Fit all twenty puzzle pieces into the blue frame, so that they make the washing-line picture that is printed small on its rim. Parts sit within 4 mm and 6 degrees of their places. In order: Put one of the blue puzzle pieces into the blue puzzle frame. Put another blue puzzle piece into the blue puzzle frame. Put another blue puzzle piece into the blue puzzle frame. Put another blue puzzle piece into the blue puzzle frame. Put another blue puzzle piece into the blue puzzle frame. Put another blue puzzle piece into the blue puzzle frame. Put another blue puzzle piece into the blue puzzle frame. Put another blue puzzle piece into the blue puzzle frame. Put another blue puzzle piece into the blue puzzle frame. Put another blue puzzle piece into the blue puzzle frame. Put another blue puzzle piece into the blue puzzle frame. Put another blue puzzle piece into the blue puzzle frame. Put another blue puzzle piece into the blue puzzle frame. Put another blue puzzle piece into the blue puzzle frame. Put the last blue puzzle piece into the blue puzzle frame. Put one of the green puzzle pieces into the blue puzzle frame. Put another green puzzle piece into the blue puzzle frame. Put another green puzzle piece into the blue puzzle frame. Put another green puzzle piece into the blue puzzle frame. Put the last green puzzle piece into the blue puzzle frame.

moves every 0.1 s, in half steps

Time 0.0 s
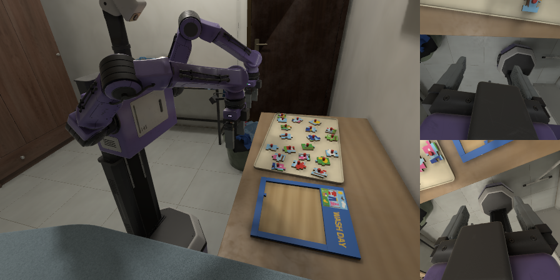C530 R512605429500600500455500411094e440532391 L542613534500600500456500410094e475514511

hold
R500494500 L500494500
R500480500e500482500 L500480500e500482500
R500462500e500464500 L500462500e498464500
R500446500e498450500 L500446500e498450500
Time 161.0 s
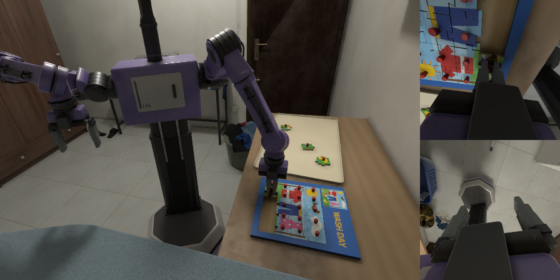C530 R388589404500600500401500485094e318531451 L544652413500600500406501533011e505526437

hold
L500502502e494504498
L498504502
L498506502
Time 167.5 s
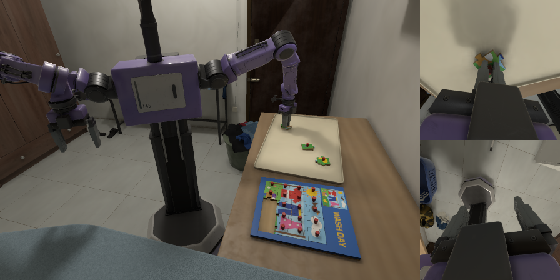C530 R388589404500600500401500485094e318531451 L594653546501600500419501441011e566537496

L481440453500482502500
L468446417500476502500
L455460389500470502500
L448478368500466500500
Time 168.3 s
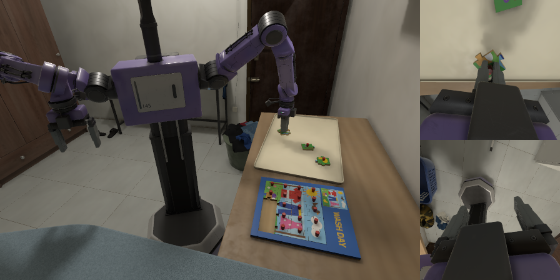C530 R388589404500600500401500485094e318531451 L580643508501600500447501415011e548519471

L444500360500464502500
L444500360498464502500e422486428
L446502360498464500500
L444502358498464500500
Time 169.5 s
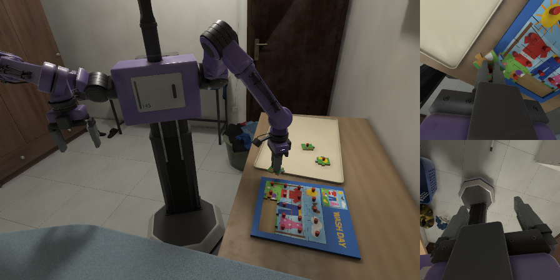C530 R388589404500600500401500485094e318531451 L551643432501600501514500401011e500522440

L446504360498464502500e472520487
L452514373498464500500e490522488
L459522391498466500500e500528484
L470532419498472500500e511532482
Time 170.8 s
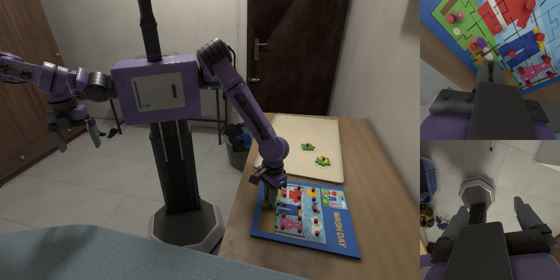C530 R388589404500600500401500485094e318531451 L540652401501600500546500411011e498532434

L502508500
L500510500
L500514500
L500516500
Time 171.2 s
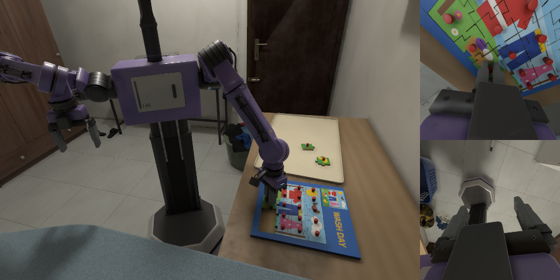C530 R388589404500600500401500485094e318531451 L540654401501600500547500411011e498534433

L500512500
hold
hold
L500500500500500500519
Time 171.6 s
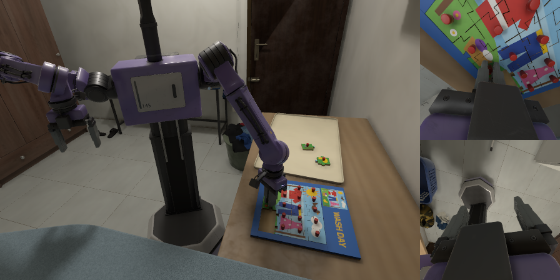C530 R388589404500600500401500485094e318531451 L540655401501600500546500411011e499535433

hold
hold
hold
L500498500
L502486502
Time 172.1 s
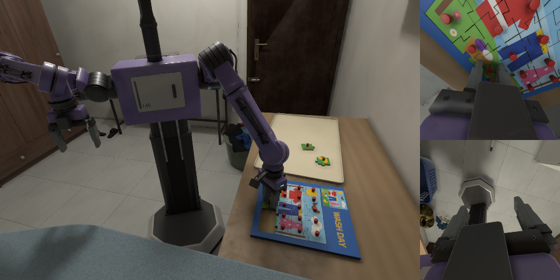C530 R388589404500600500401500485094e318531451 L540655401500600500546500411030e499535433

L506468506500498500500
L521450519500494500500
L543440535500490500500
L574448562500488500500
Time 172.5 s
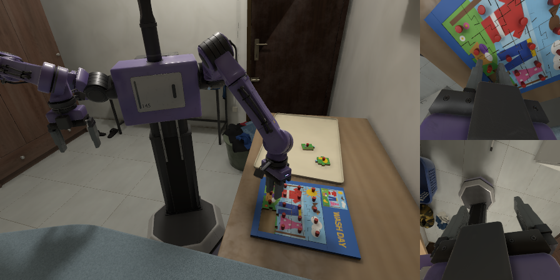C530 R388589404500600500401500485094e318531451 L545646405501600500550499413030e499529436

L600464583500486500500e559468522
L617482595500484500500e577482520
L623494600500482500500e585492521
L623498602502482500500e591500523
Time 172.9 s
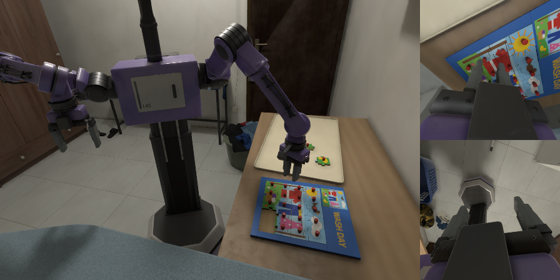C530 R388589404500600500401500485094e318531451 L566643422500600499559499419030e512524440

L621500602502482500500e591506525
L621498600500482500500e591510529
L621500600500482500500
L623500602500482498500
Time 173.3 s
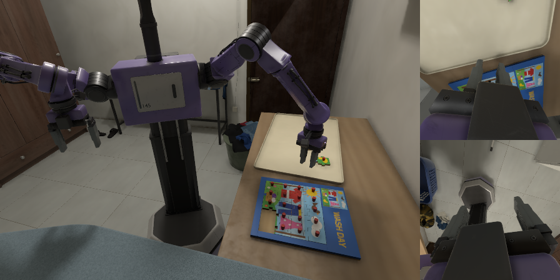C530 R388589404500600500401500485094e318531451 L588643441500600500568500426030e529525446

L621502600500482498500
L611506591500482498500
L596512581500484498500
L574522562502486498500
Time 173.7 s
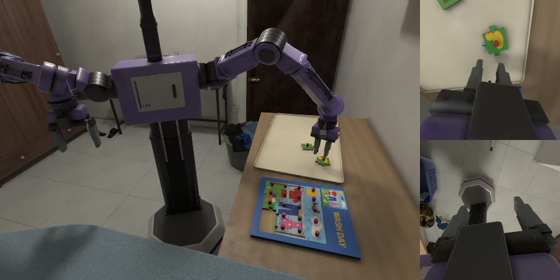C530 R388589404500600500401500485094e318531451 L607644458500600500575500434030e545531454

L553528544500490498500
L531528523500494498500
L514522508500496500500
L504514502
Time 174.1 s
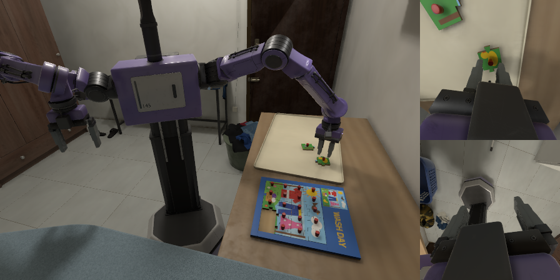C530 R388589404500600500401500485094e318531451 L613649462500600500578500437030e551536458

hold
hold
hold
L502512498
L502524496
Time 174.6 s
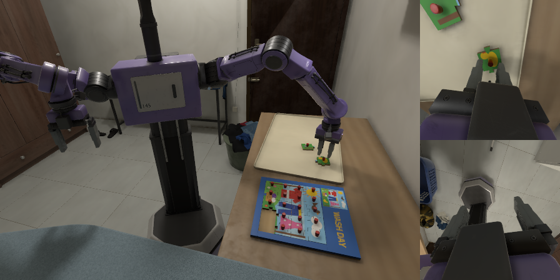C530 R388589404500600500401500485094e318531451 L613650462500600500578500437030e551538458

L502532496
L502530498e504522496
Le502516496
hold
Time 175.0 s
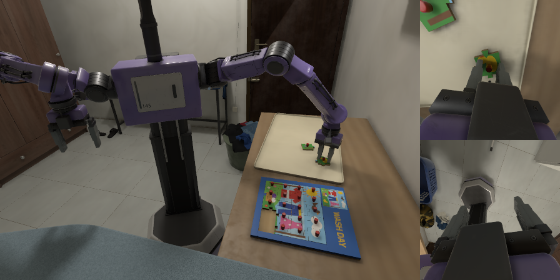C530 R388589404500600500401500485094e318531451 L613655462500600500578500437030e553542457

L498500500
L498500500500500498470
hold
hold
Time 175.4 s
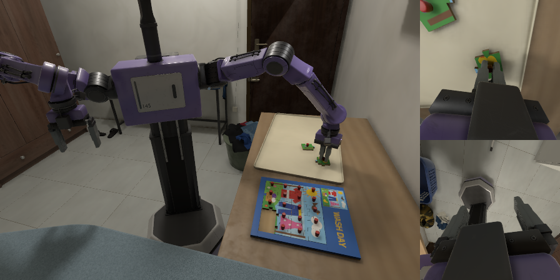C530 R388589404500600500401500485094e318531451 L613655462501600500578500437011e552542457

hold
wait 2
L500488500500506500500
L496474496500512500500
L486456488500528500500
